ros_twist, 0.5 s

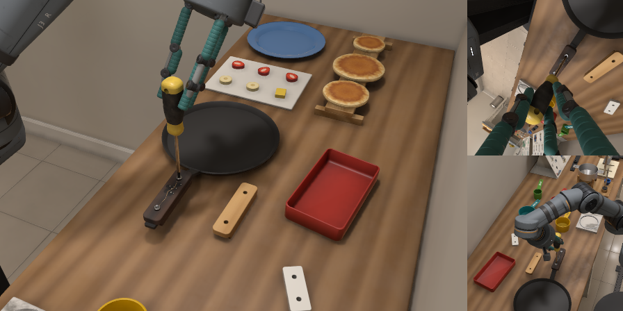R 423 253 218, -16 -57 -81, 24 77 -59, 39. Camera 758 -301 647, -30 70 -65, 91 40 1

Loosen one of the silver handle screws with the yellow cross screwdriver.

twist: {linear: {x: -0.010, y: 0.001, z: 0.000}, angular: {x: 0.01, y: 0.00, z: 0.63}}
gripper: {position: 0.030}
